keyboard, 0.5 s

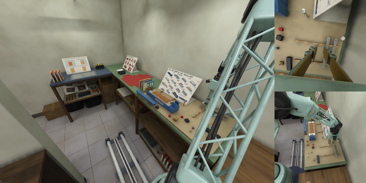R 640 540 654, -2 100 0, 85 1 53, 30. Base. Camera 648, 0 53 85, 100 0 0

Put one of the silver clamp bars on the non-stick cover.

> d54 f37 s20
